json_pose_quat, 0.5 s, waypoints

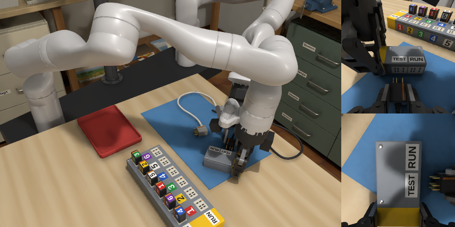R 648 -80 31, -8 -4 -100, -43 90 0, 49. L 578 -22 35, 37 -73 -57, -90 -44 -1, 24. Camera 920 -578 653, -56 52 -65, 68 73 0
{"right": {"position": [0.648, -0.080, 0.031], "rotation": [0.043, 0.223, -0.974, 0.008], "gripper": 0.049}, "left": {"position": [0.578, -0.022, 0.035], "rotation": [0.242, 0.753, -0.469, 0.394], "gripper": 0.024}}

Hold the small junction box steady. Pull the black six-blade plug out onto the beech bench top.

{"right": {"position": [0.649, -0.083, 0.030], "rotation": [0.043, 0.224, -0.973, 0.009], "gripper": 0.040}, "left": {"position": [0.571, -0.012, 0.036], "rotation": [0.245, 0.752, -0.470, 0.392], "gripper": 0.000}}
